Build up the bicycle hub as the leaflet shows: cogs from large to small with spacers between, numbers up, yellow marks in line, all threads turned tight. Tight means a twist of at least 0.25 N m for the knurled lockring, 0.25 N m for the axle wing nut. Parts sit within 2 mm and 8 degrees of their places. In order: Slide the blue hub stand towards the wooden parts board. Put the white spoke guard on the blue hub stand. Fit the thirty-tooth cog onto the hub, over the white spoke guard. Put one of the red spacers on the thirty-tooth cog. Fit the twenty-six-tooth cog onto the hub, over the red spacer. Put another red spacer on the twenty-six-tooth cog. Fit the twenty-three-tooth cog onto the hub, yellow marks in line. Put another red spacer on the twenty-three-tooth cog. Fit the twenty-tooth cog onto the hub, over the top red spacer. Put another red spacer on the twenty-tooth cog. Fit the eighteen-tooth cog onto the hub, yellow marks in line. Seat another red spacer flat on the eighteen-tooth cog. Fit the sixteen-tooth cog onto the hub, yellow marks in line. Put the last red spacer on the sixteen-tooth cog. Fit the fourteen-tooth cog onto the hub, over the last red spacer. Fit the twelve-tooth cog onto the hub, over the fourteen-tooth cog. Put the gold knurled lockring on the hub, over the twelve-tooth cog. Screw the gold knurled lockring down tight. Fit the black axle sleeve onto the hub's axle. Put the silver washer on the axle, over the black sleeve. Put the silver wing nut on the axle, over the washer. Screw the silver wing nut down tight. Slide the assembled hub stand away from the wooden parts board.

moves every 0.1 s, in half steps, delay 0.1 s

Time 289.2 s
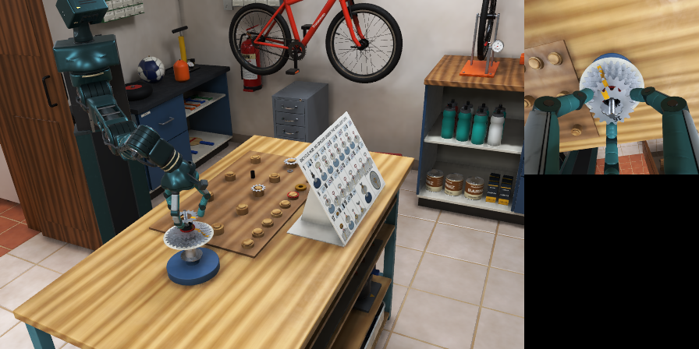C527 R437671530500600500406500466063t500460652i535520652m465520652e389631580

R500516500i495500499
R500506500i495500499
Ri495500499
Ri495499499
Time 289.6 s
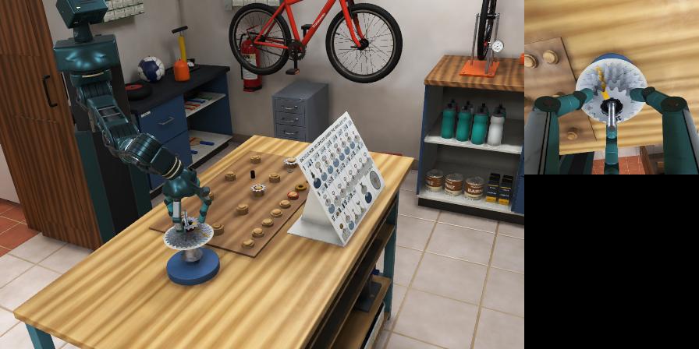C527 R437675530500600500407500463063t500460652i535520652m465520652e389632580

Ri495499500
Ri495500500
Ri495499499
Ri495499499m505498499
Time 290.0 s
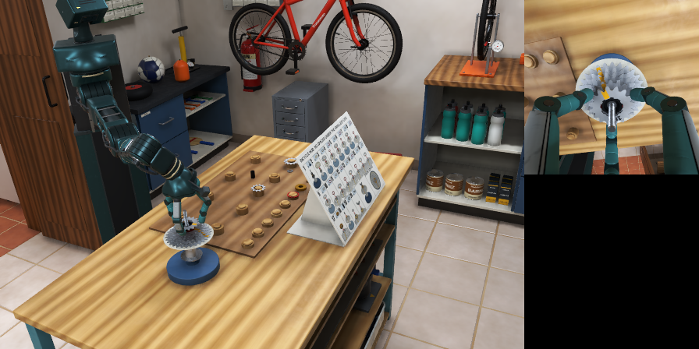C527 R437675530500600500407500463063t500460652i535520652m465520652e389633580

Ri495499499
Ri495500499
Ri495500499
Ri495500499
Ri495500499
Ri495500499
R499502499501498499500i495500499
Ri495499499
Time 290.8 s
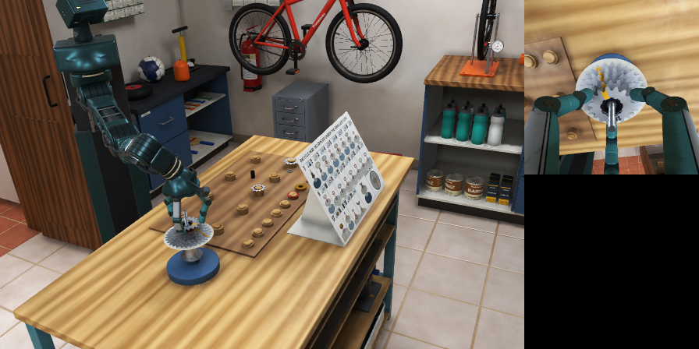C527 R437676530500600500407500463063t500460652i535520652m465520652e389633580

R500502500i495499499
Ri495500499
R500504500i495500499
Ri495500499
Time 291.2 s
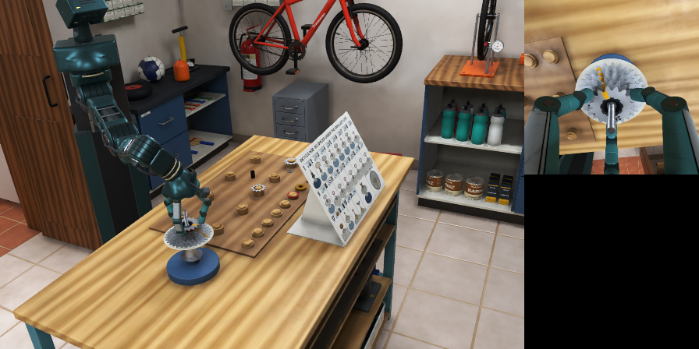C527 R437676530501600500407501462063t500460652i535520652m465520652e389632580

Ri495500499
Ri495500499
Ri495500499m505498499
Ri495500499
Ri495500500
R499502501i496500500
R499504501500502500500i495500499
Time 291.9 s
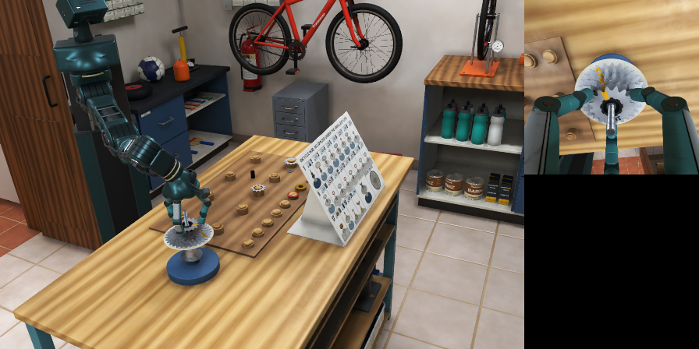C527 R437676530501600500407501462063t500460652i534520652m465520652e389632580

Ri495499499m506498499
R500500500i495499499
Ri495499499m505498499
Ri495499499
Rt500502500i497500500m503499500
Rt500501500i499500500m501500500
R500498500500498500500t500499500i501500500m499500500
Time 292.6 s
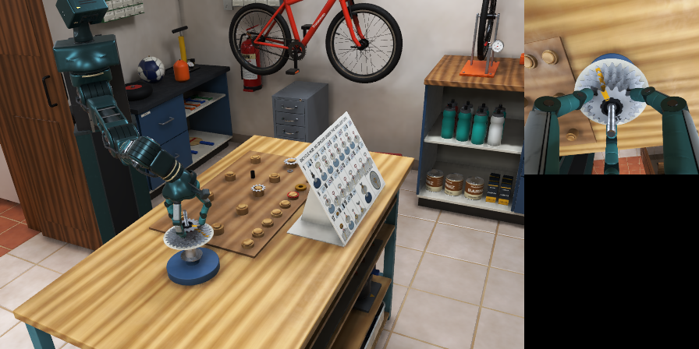C527 R437677530501600500407501463064t500460653i535520652m465520652e389633580

Rt500498500i501501500m499501500
Rt500497500i502501500m498501500
Rt500497500i503502500m498501500
Rt500496500i504502500m497502500
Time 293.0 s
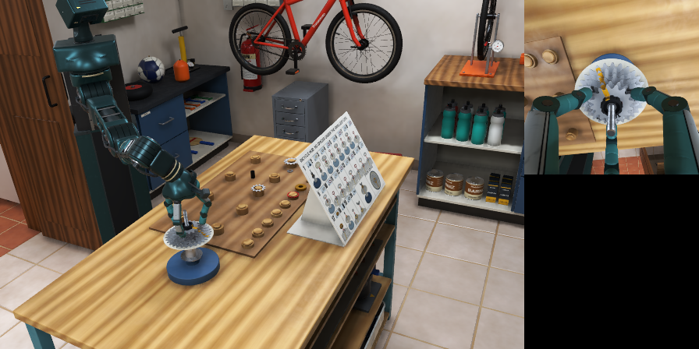C527 R437677530501600500407501462068t500458653i536521652m463521652e389632580

R500500500500498500500
Rm498501500
Rt500499500
hold
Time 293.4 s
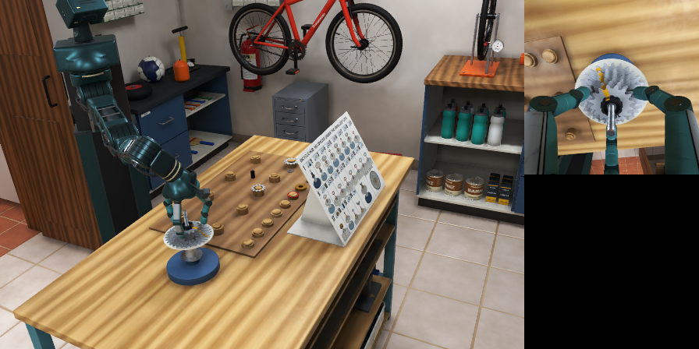C527 R437677530501600500408501462074t500454653i539523652m461523652e389632580

R500494500t500505500i496498500m504497500
R500476500500502503500t500511500i491495500m509495500
R500454500500504503500t500512500i490494500m510494500
R500434500499506501500t500503499i497498499m503498499
R498430507500510500500t500510497i487492496m513492496
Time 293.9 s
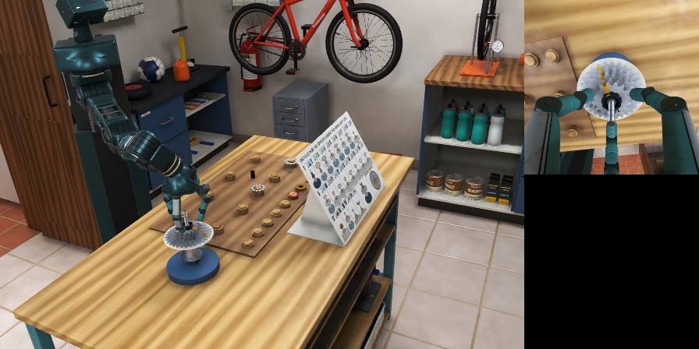C527 R437672530500600501407500463058t500464653i533519652m468519652e389628580

R494440525500516500500t500503500i497498500m503498500
R491458537500518500500t500506499i493496499m507496499
R491482537500516500500t500498501i503501502m497502502
R492498530500512500500t500498501
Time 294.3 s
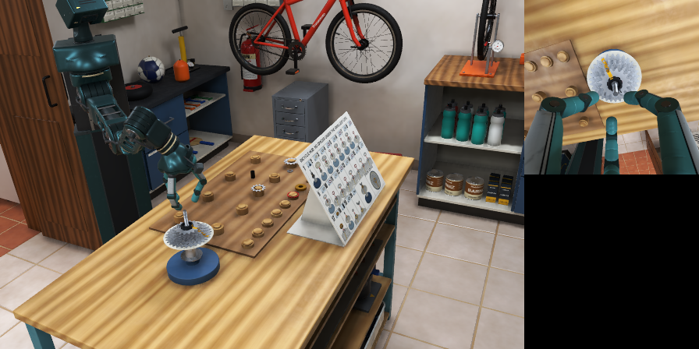C527 R436659535500600500404500473043t500469652i526515651m474515651e390632581

R494502517501508501500
R497500506
hold
hold
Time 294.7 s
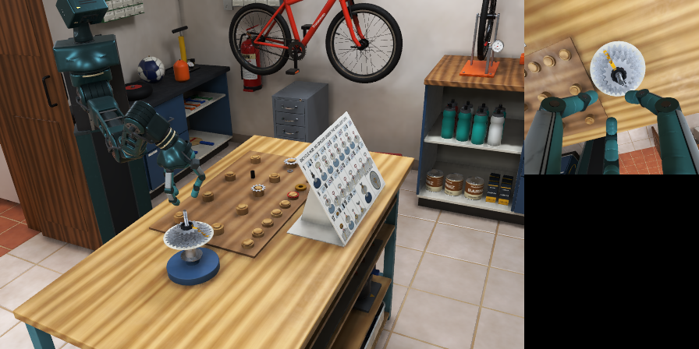C527 R435658539500600500402500479048t500467652i528516652m472516652e390638582

B500500501
B500500508
B500500521
R501500501 B500500535
B500500546
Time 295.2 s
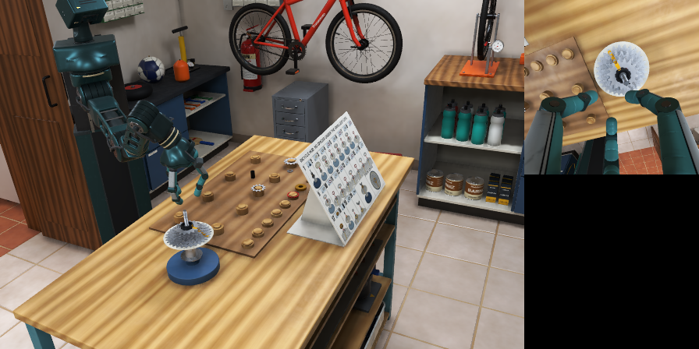C527 R438658541500600500403500476048t500467653i528516652m472516652e393638583

R505502503500498500500 B500500556
B500500564
B500500570
B500500574
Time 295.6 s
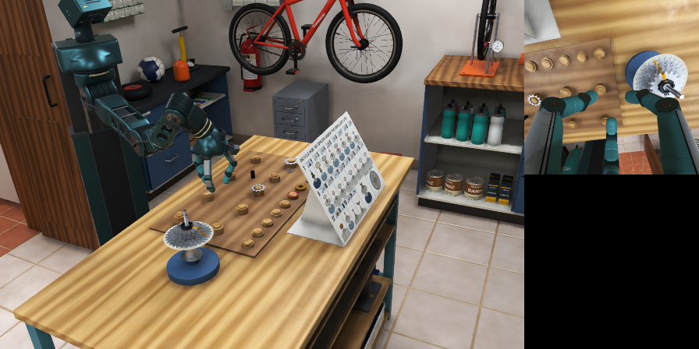C527 R459659559500600500408500460048t500467653i528516652m472516652e407638593

B500500577
R501498502 B500500577
B500500574
B500500569
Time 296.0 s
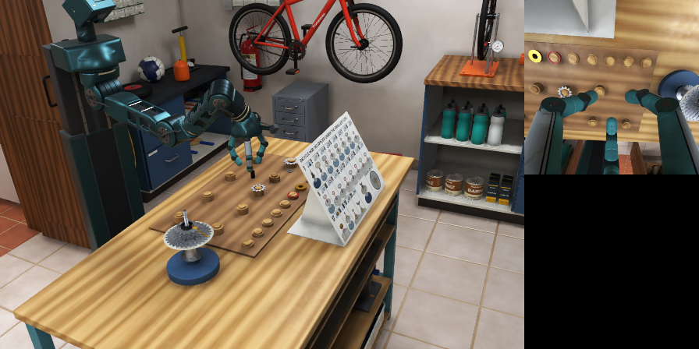C527 R482659588500600500420500440048t500467653i528516652m472516652e423638610

R498500499 B500500562
B500500553
B500500543
B500500531
